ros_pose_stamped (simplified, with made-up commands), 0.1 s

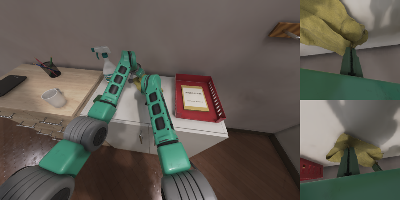R 698 201 146, 49 21 -85, -40 92 0, 2. L 797 334 175, 51 6 -86, 16 97 17, 2. Base. Head 23 52. Camera 269 29 660, 57 24 -79, 38 -92 0
right_pose: {position: {x: 0.6976, y: 0.2010, z: 0.1461}, orientation: {x: -0.196, y: 0.941, z: 0.056, w: 0.271}}
right_gripper: {position: 0.0020}
left_pose: {position: {x: 0.7970, y: 0.3336, z: 0.1750}, orientation: {x: 0.098, y: 0.958, z: 0.060, w: 0.262}}
left_gripper: {position: 0.0024}
base: {forward: 0.0000, left: 0.0000, turn_left: 0.000}
head: {pan: 0.393, tilt: 0.906}

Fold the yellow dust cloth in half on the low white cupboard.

right_pose: {position: {x: 0.6963, y: 0.2018, z: 0.1392}, orientation: {x: -0.196, y: 0.941, z: 0.056, w: 0.272}}
right_gripper: {position: 0.0000}
left_gripper: {position: 0.0044}
base: {forward: 0.0000, left: -0.0002, turn_left: 0.000}
